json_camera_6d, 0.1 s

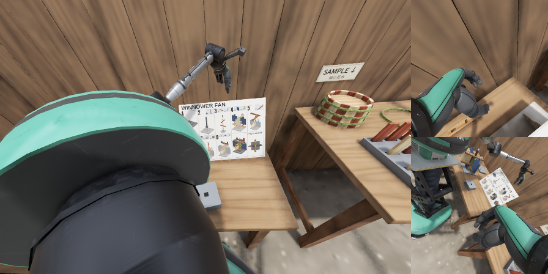R 430 218 100, 8 73 68, -68 -46 57, 11, tips 15 34 124, 24 60 125, 7 60 125, -10 40 66, -21 39 60. L 120 -262 730, 27 73 63, -16 68 -72, 52, tips 15 -13 124, 24 -80 125, 7 -80 125, -10 -40 66, -21 -39 60. Base. Head 60 41. Camera 596, -8 -73 -68
{"right": {"position": [0.430, 0.218, 0.100], "rotation": [-0.726, 0.508, -0.462, -0.683, -0.459, 0.568], "gripper": 0.011, "thumb": [0.015, 0.034, 0.124], "index": [0.024, 0.060, 0.125], "middle": [0.007, 0.060, 0.125], "ring": [-0.010, 0.040, 0.066], "little": [-0.021, 0.039, 0.060]}, "left": {"position": [0.120, -0.262, 0.730], "rotation": [0.950, -0.095, -0.297, -0.156, 0.679, -0.717], "gripper": 0.052, "thumb": [0.015, -0.013, 0.124], "index": [0.024, -0.080, 0.125], "middle": [0.007, -0.080, 0.125], "ring": [-0.010, -0.040, 0.066], "little": [-0.021, -0.039, 0.060]}, "base": [0.000, 0.000, 0.000], "head": [1.046, 0.707]}

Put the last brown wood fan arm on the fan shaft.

{"right": {"position": [0.430, 0.218, 0.100], "rotation": [-0.726, 0.508, -0.463, -0.683, -0.458, 0.569], "gripper": 0.011, "thumb": [0.015, 0.033, 0.124], "index": [0.024, 0.060, 0.125], "middle": [0.007, 0.060, 0.125], "ring": [-0.010, 0.040, 0.066], "little": [-0.021, 0.038, 0.060]}, "left": {"position": [0.075, -0.245, 0.760], "rotation": [0.954, -0.113, -0.279, -0.130, 0.680, -0.721], "gripper": 0.052, "thumb": [0.015, -0.013, 0.124], "index": [0.024, -0.080, 0.125], "middle": [0.006, -0.080, 0.125], "ring": [-0.010, -0.041, 0.067], "little": [-0.021, -0.039, 0.060]}, "base": [0.000, 0.000, 0.000], "head": [1.045, 0.707]}
